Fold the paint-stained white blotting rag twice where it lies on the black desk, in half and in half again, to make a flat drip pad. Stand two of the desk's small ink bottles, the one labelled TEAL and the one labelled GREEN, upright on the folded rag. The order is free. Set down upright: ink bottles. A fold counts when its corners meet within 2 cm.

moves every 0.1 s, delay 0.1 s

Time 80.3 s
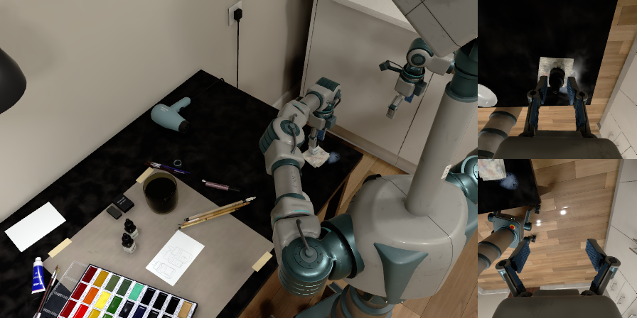C550 R633748508500600500572500570096e699701464 L570779505500600500569500573044e530707437

hold
hold
L499496498
L499490498
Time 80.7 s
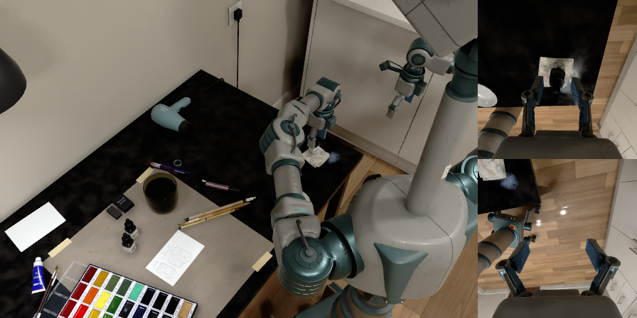C550 R633748508500600500572500570096e699701464 L570779505500600500569500573050e530707437

L499483498500500500504
L499471498
L496462496500499500507
L485465488500495500500
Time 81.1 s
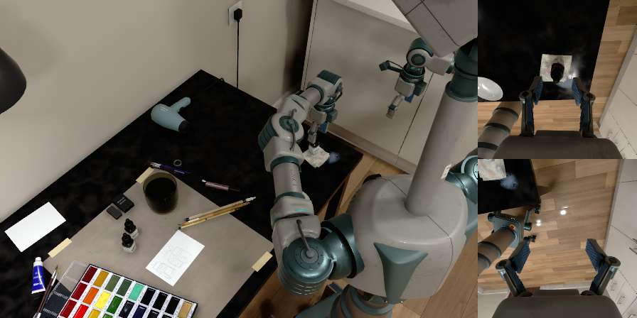C550 R633748508500600499572500570096e699701464 L570770505500600500569500573056e529703437

L473474479500490500504
L462486473500487500500
L457495470500486500504
L456500468499485500500
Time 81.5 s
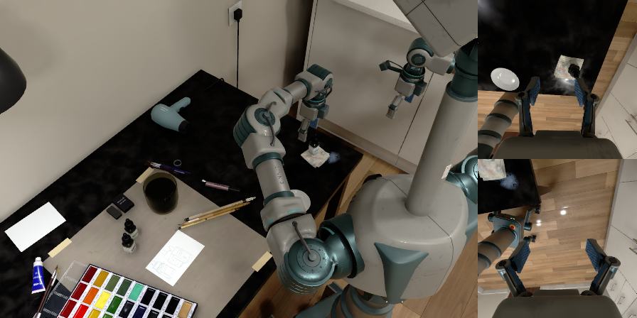C550 R633748508500600499572500570096e699701464 L558761496500600501557500582065e513692433

L456500468499484500504e459488479
L456500468499484500500
L456499468499484500503
L456500468499485500500
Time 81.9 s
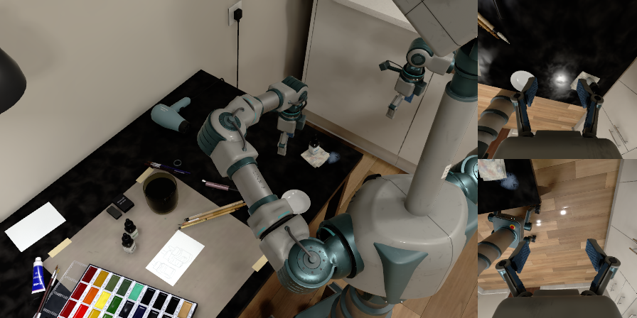C550 R633747508500600499572500570096e699700464 L539761483500600501537499593073e493686423

L455500469499485500504
L456500468499484500500e469495470
L456500468499484500504e471495468
L456500468499485500500e473497467
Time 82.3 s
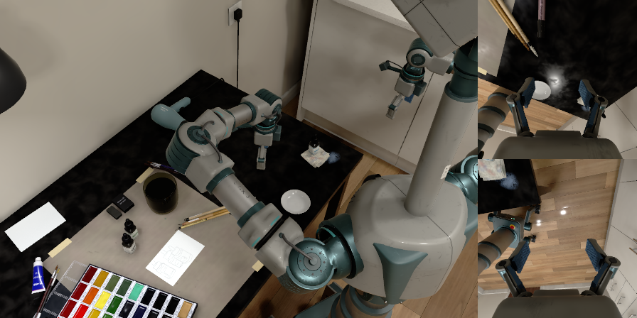C550 R633748508500600499572500570096e699700464 L522761472500600501517499598079e477683410

L455500468499485500504
L455500468499484500500
L456500469499484501504
L455501470499484501500
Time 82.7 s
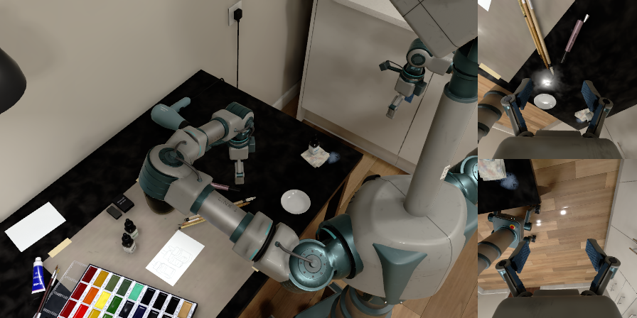C550 R633747508500600500572500570096e699701464 L500761457501600500491500600089e464682393

L455500471500484500505e484503464
L454501472500484500500
L453500474500484501500e486513464
L452501477499484501500e488518469
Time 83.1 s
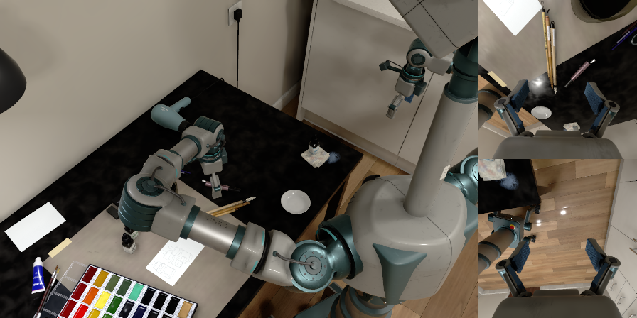C550 R633747508500600500572500570096e699701464 L481762446500600501468500595096e456684375

L451502479499484500500e491515471
L451502482500485500500e494511476
L450503484500485501500e496509481
L449503486499485501500e498505487
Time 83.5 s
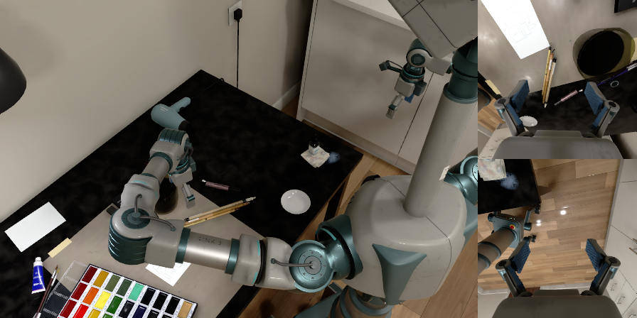C550 R633747508500600500572500570096e699701464 L459763438501600501447500585096e451690361

L449503488499485501500e498509492
L452502489500485501500e497514495
L457502490500486501500e498511499
L467502492500490501500e500503502
